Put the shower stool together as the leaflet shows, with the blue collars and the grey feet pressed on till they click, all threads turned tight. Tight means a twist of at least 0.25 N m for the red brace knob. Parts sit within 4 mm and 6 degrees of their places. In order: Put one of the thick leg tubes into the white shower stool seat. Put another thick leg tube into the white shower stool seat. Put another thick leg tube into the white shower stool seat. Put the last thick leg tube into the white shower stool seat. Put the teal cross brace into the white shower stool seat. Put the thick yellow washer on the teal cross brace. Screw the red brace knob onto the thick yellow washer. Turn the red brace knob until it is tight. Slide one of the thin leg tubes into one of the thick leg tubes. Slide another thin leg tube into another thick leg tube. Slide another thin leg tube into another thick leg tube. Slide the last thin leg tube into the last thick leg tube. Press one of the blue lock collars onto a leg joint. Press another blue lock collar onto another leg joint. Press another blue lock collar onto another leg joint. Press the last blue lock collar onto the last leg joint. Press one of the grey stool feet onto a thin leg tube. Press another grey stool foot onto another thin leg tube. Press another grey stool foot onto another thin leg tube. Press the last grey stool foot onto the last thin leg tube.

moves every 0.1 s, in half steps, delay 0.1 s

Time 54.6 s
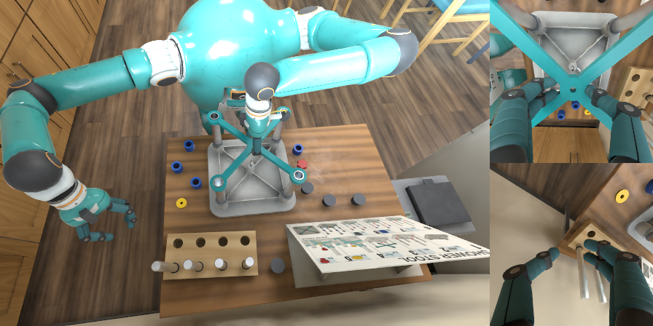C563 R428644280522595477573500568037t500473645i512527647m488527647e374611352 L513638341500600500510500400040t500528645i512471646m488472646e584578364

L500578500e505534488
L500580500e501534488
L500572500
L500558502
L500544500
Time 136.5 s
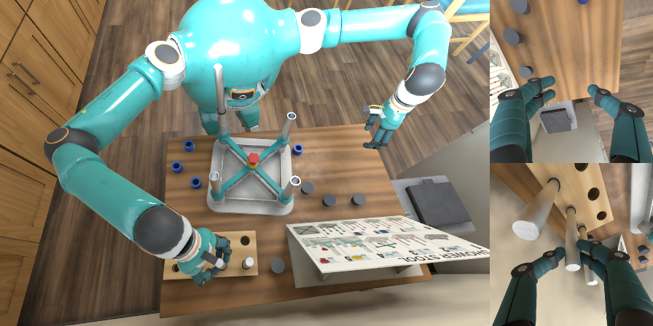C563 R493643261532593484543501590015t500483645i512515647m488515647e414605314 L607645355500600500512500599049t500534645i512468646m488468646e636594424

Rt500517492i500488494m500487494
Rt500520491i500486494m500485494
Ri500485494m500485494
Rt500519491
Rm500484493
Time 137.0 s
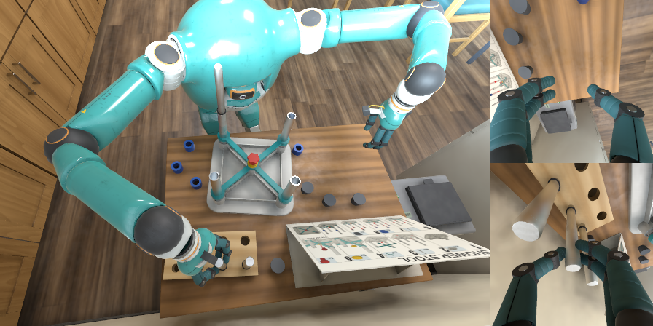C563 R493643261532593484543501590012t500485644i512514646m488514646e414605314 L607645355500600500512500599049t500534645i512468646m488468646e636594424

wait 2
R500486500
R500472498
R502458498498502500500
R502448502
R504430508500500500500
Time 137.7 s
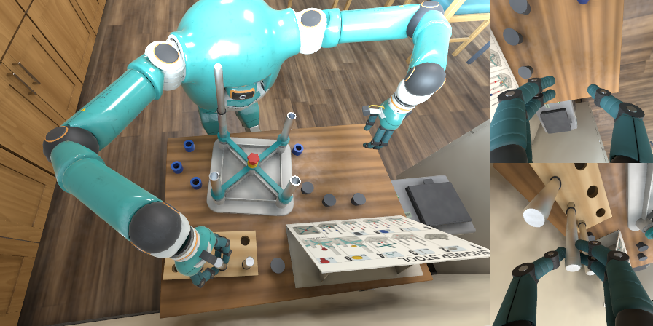C563 R493637261532593483544501590012t500485644i512514646m488514646e415604314 L607645355500600500512500599049t500534645i512468646m488468646e636594424

R509416520500498500500
R520412543500496500500e520462497
R532416566e516458501
R540426582502496502500
R545436592502496502500
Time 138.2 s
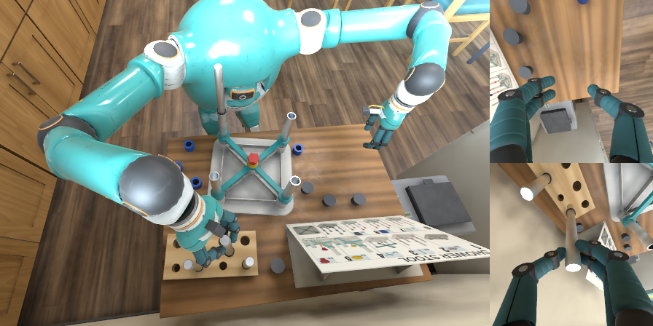C563 R498615272532593483542502591012t500485644i512514646m488514646e419595314 L607645355500600500512500599049t500534645i512468646m488468646e636595424

R547446596502496502500
R547450598502496500500
R549452600502496500500
R549454600502494502500e544464498
R549454600502494502500e548458501
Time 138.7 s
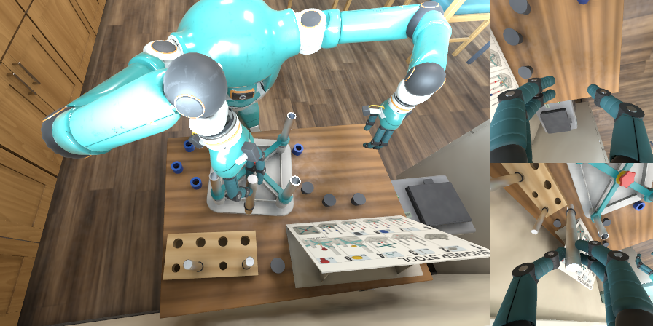C563 R511601299532594485539501592012t500485644i512514646m488514646e427588313 L607645355500600500512500599049t500534645i512468646m488468646e636595424

R549454600502494500500
R549456602e551448511
R547454600502496500500e551438519
R547452600502496502500e559440523
R549454600502494502500
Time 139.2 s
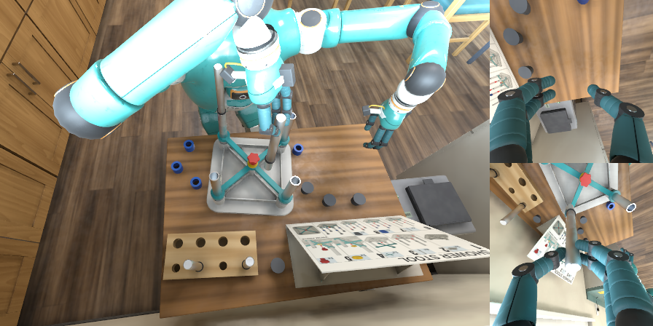C563 R523588326531594487535501594012t500485644i512514646m488514646e441574315 L607645355500600500512500599049t500534645i512468646m488468646e636594424

R549454600502494500500
R549456600502496500500
R547462600502496500500
R547472600502496500500e562456543
R541490586502496500500
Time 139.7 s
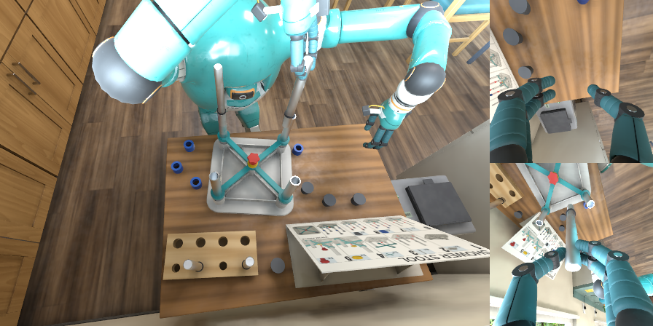C563 R536577353531594489531501595012t500485644i512514646m488514646e460561324 L607645355500600500512500599049t500534645i512468646m488468646e636594424

R534508570502496500500e549488523
R522526545e538508506
R513534525500498500500e520512497
R505530510500498500500
R502520504
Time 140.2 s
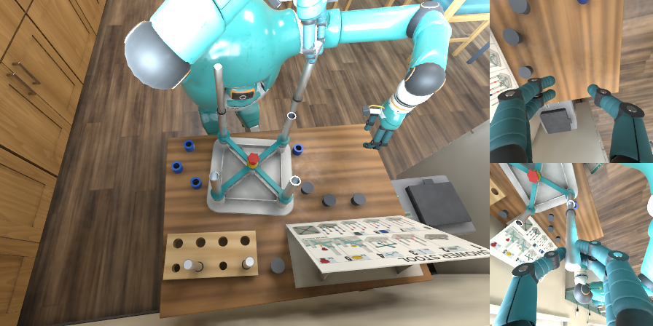C563 R543582367531595490529501596012t500485644i512514646m488514646e471558329 L607645355500600500512500599049t500534645i512468646m488468646e636594424

R500512500
hold
R500502500
hold
hold
hold
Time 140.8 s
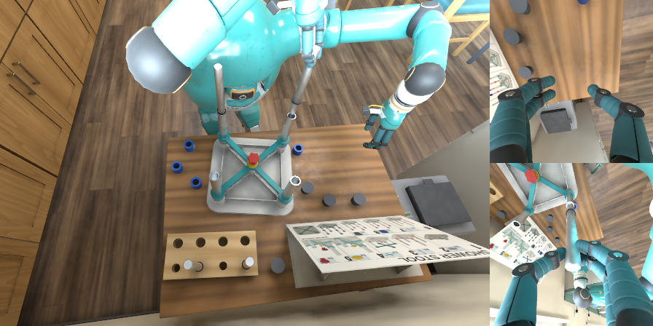C563 R543585367531595490529500596012t500485644i512514646m488514646e471559328 L607645355500600500512500599049t500534645i512468646m488468646e636594424

R500508502
R500518502
R500524500
R500524500
R500526500
R500532500
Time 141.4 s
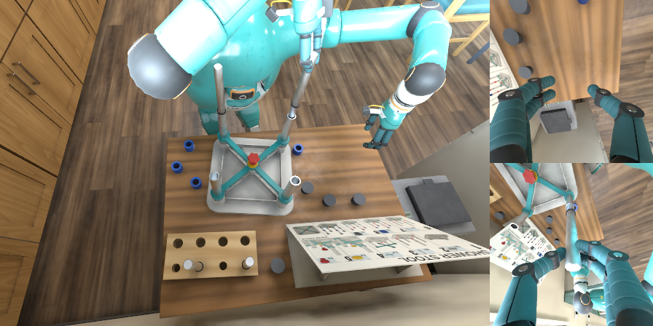C563 R543589368531595490528500596012t500485644i512514646m488514646e472561326 L607645355500600500512500599049t500534645i512468646m488468646e636594424

R500542500
R500544500
R500538500
R500528500
R500516500
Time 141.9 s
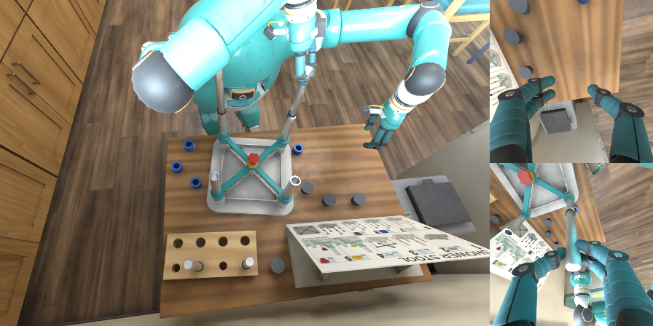C563 R543599368531595490528500596012t500485644i512514646m488514646e472566323 L607645355500600500512500599049t500534645i512468646m488468646e636594424

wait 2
R500500500t500510496i500493497m500492497
Rt500500501i500499500m500499500
Rt500498500i500501500m500501500
R500500500t500497500i500503500m500503500
Rt500497499i500504500m500504500
R500498500t500501500i500499500m500499500
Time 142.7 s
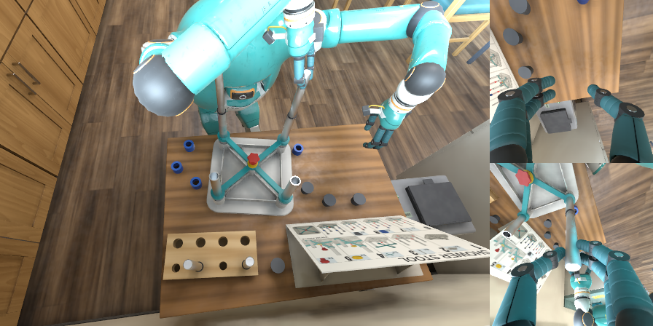C563 R543601368531595490528500596015t500483645i512515646m488516646e472567323 L607645355500600500512500599049t500534645i512468646m488468646e636594424

R500486500t500495500i500507500m500506500e496488506
R500472500t500494500m500506500
R500458500t500493500m500507500
R500446498i500504500
R497434490t500498501
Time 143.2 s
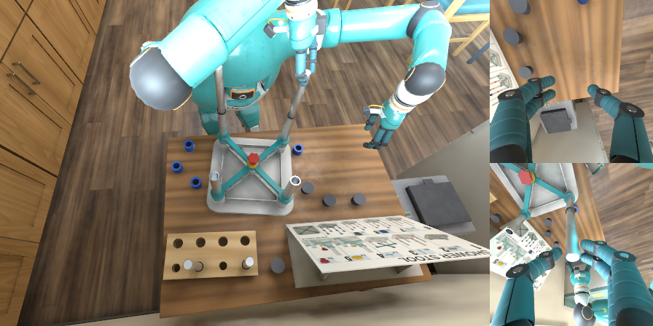C563 R543596368531595491528500596029t500476645i512522646m488522646e471564324 L607645355500600500512500599049t500534645i512468646m488468646e636594424

R493432478
R483450449498498498500
R474474419e453512478
R467502398e438530465
R464524388e436544459
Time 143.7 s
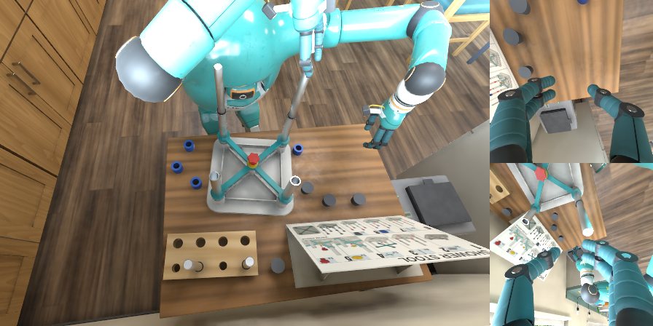C563 R540582357532594490528501596033t500474646i512524646m488524646e466562324 L607645355500600500512500599049t500534645i512468646m488468646e636594424

R464536384498500498500e434550459
R464540386e434552465
R464542386e439550473
R464544386
R464542388498500498500
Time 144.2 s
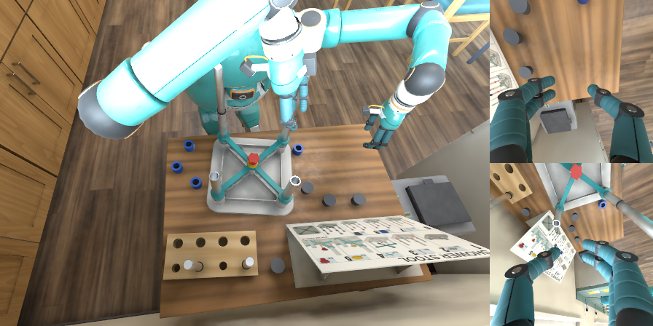C563 R530590326533594490527500596033t500474646i512524646m488524646e449575315 L607645355500600500512500599049t500534645i512468646m488468646e636595424

R462542388
R462542386
R464542386
R464544388498502498500e472528495
R464546388e476524497
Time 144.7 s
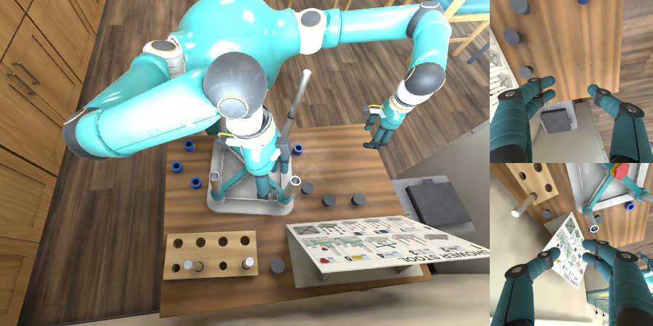C563 R521602295533594491527500596033t500474646i512524646m488524646e437587311 L607645355500600500512500599049t500534645i512468646m488468646e636594424

R464552392
R467560398498500500500
R474564415
R481564439496500498500
R488558465
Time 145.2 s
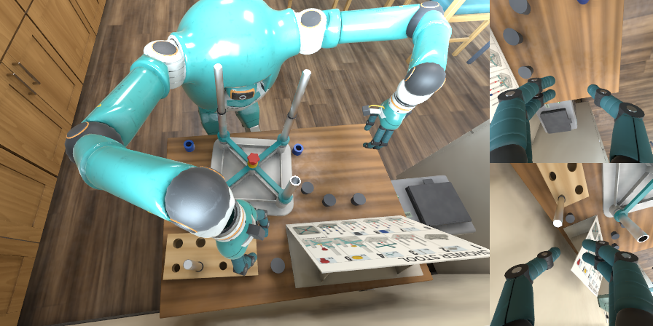C563 R512617268534594490527500596033t500474646i512524646m488524646e434595309 L607645355500600500512500599049t500534645i512468646m488468646e636594424

R493548480
R498534492
R500522498
R500512500
hold
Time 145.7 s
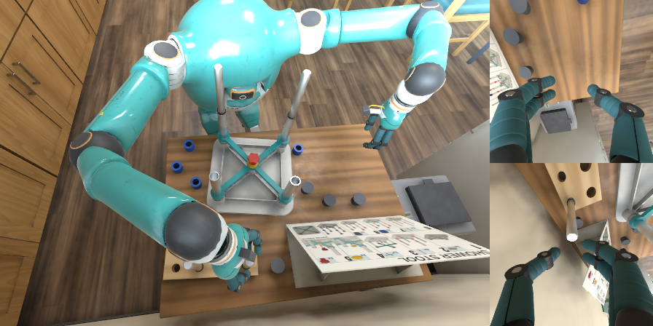C563 R510628262535593489527501596033t500474646i512524646m488524646e431600309 L607645355500600500512500599049t500534645i512468646m488468646e636594424

R500502500
hold
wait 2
R500522500
R500542500502500502500e492510500
R500552500
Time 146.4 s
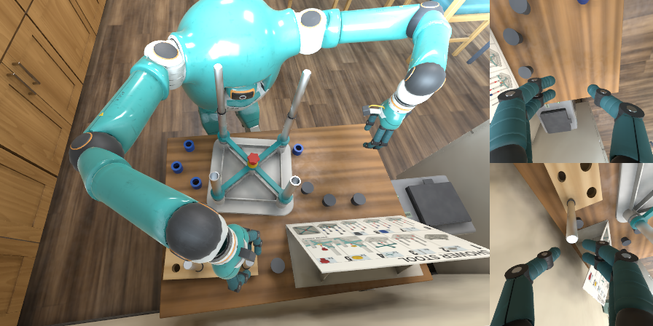C563 R510631262535593489527501596033t500474646i512524646m488524646e431602309 L607645355500600500512500599049t500534645i512468646m488468646e636594424

R500550500t500505500i500497501m500496500
R500542500t500512500i500489501m500488500
R500530500t500512500
R500516500t500505500i500494500m500495500
Rt500506498i500495498m500496499
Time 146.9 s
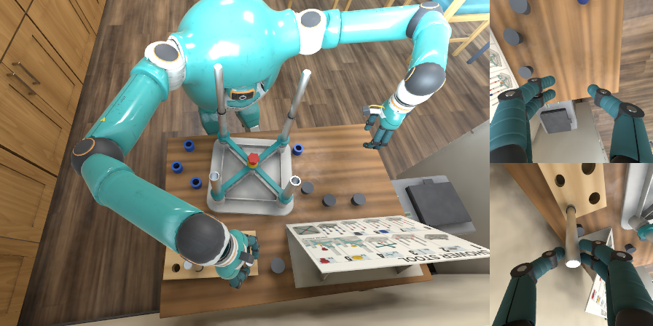C563 R510642262534593490527501596021t500481646i512519647m488519647e429606309 L607645355500600500512500599049t500534645i512468646m488468646e636595424

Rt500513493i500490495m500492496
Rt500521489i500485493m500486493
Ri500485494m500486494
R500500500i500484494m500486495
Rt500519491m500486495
